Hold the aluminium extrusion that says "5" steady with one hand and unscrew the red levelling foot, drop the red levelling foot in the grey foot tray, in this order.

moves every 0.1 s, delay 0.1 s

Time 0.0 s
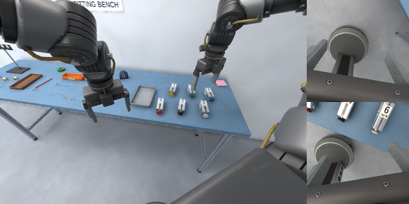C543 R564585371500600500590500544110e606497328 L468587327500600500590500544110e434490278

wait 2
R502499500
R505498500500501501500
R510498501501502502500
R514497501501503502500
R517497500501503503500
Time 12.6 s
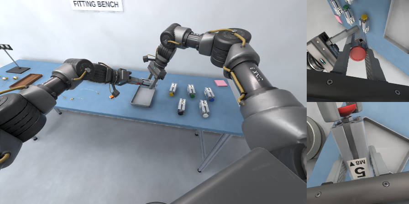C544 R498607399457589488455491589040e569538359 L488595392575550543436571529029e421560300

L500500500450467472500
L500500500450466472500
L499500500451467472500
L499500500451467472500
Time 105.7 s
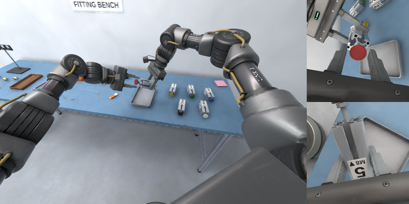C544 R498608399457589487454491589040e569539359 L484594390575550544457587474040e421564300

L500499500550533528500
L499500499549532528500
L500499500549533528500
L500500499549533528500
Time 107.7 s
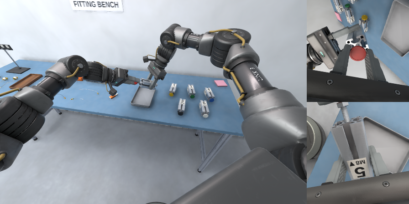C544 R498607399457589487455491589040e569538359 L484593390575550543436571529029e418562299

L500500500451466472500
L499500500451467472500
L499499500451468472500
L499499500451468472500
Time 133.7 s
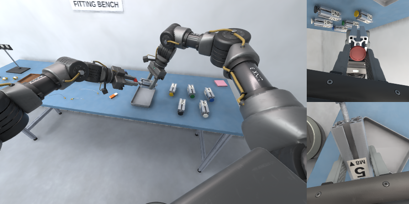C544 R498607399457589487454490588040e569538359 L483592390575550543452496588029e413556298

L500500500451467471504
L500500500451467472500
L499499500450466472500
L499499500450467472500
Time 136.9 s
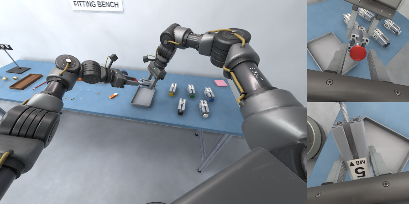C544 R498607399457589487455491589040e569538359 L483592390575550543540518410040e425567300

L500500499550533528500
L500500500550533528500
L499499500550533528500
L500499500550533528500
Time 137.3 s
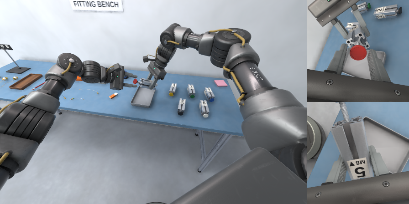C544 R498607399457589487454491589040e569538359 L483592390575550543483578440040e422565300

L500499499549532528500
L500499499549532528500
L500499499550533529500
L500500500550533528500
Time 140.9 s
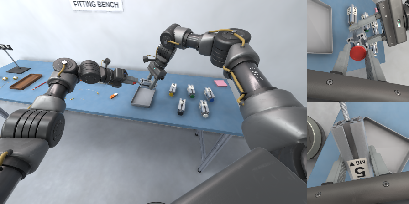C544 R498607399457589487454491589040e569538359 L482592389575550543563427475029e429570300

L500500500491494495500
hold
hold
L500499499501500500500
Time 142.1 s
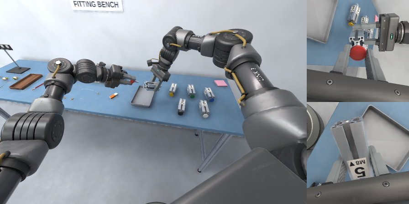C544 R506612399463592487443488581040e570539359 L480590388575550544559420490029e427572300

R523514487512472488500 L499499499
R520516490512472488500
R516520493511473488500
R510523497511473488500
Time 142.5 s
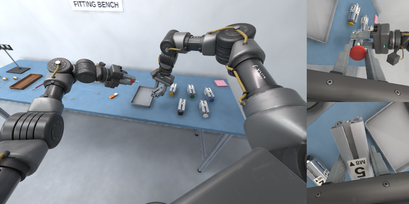C543 R515619395485599494413490548040e570535359 L479590388575550544559420490029e427571300

R505526500511473488500
R502532501510477490500e482506502
R502537500508483492500e483513503
R502537500505491496500e490517503
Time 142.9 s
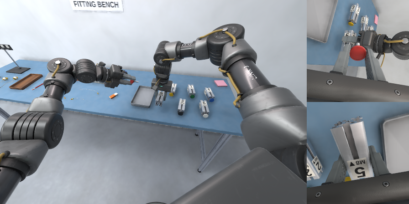C543 R517632395500600505402499518040e564537360 L480590388575550544559420490029e427571300

R500533500
R501525500
R500516500500500500500
hold
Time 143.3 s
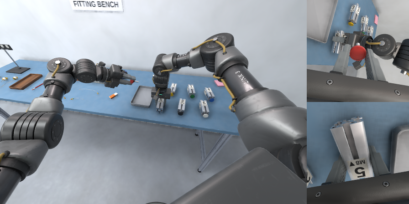C544 R517642395501600506401500515040e562544360 L480590388575550544559420490029e427571300

R499501499
hold
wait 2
R500500500500500500520
hold
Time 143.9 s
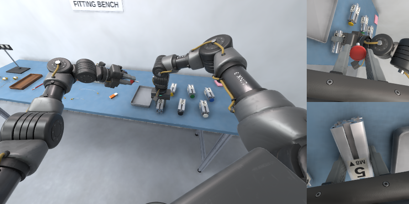C544 R517643395501600506401500514040e561544360 L480590388575550544559420490029e427571300

hold
hold
hold
R500500499
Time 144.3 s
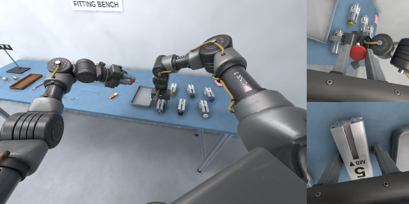C544 R517643395501600506401500514060e561544360 L480590388575550544559420490029e427571300

R500493499 L503501504502500504500
R500480499 L508502513505500511500
R502465500 L512508520508500520500
R505452500 L512518522510500526500
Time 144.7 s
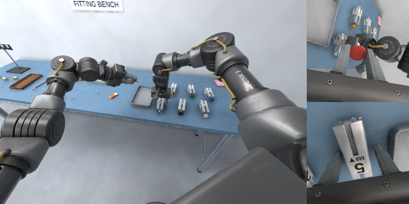C544 R517636395501600506401500514060e563540360 L482591392568557546569429485029e431566301

R514450498 L509529519512500529500
R524453497 L505538516512500530500
R529464496 L502541514512499530500
R526474497 L503542513512499529500
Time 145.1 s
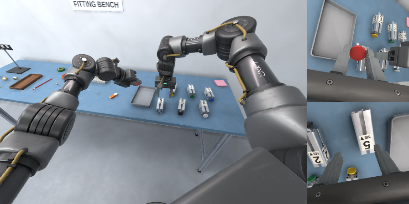C543 R525618394501600507401500514060e573529357 L484605399542571556591464477029e438569302

R517485498e514487494 L503537511512500526500
R508493499e505492497 L502530509510500521500
L500519506506500514500
L500509503503500507500
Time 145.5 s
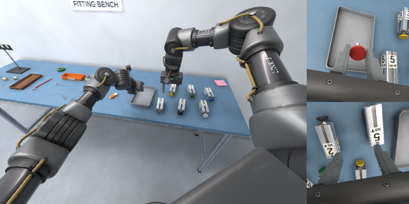C543 R529614393501600506401500514060e577526356 L485617403521573565597495475029e442576301

hold
hold
L500499499
hold
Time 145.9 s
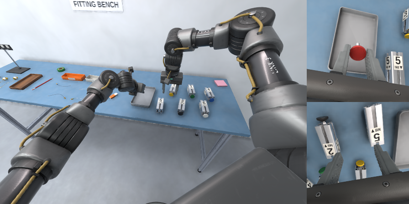C544 R529614393501600506401500514060e576526356 L485617403519573566597497474029e442577301

hold
L500515500
L500530500
L500540500
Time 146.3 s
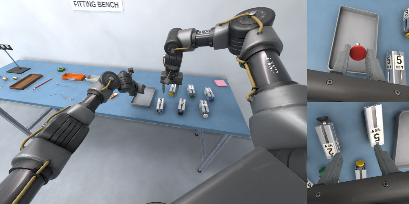C543 R529614393501600506401500514060e576526356 L485623403520573566597497474029e443579300

L500538500
L500530499
L500520499
L500510500
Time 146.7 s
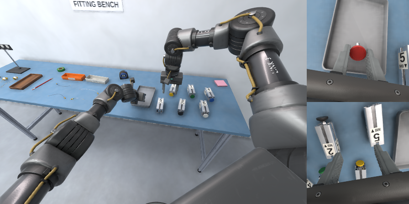C544 R529614393501600506401500514060e576526356 L485635403520573566597497474029e445584298

L500504500
L499500500
hold
hold
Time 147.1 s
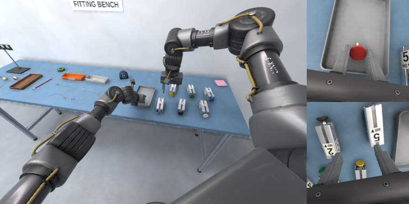C544 R529614393501600506401500514060e576526356 L485636403520573566597497474029e446585298

hold
L500500500500500500523
hold
hold
hold
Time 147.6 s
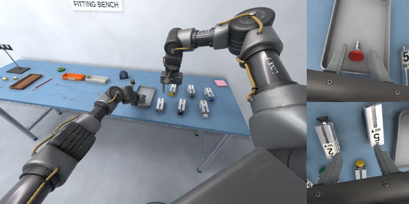C544 R529614393501600506401500514060e576526356 L485636403520573566597497474052e446585298

L500498499
L499488499
L499477498
L499464497
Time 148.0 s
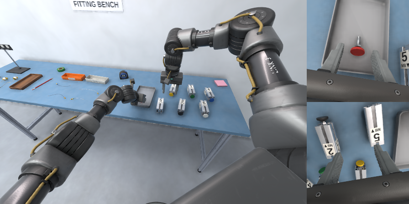C544 R529614393501600506401500514060e576526356 L485632403520573566597497474052e444584298

L499457495
L499453496e491480506
L499457496e494478506
L499465497
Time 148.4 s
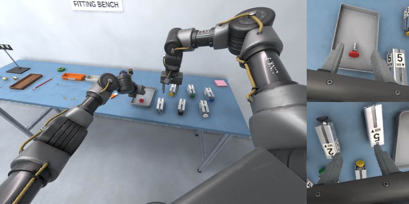C543 R529614393501600506401500514060e576526356 L484615401519573566597497474052e440578300

L500475497
L500487499
L501495499
L500499500
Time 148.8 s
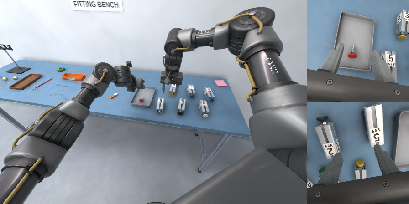C543 R529614393501600506401500514060e576526356 L484609400520573566597497474052e440574301

hold
hold
hold
hold
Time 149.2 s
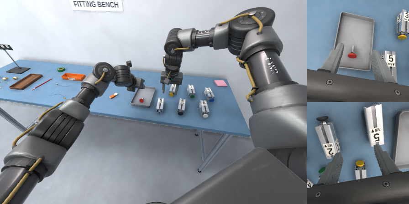C543 R529614393501600506401500514060e576526356 L484608400520573566597497474052e440574301

hold
hold
hold
hold
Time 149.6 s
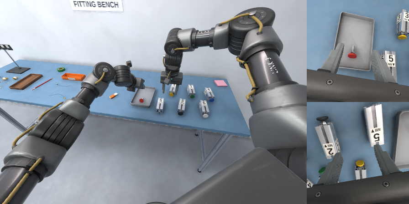C544 R529614393501600506401500514060e576526356 L484609400520573566597497474052e440574301

done
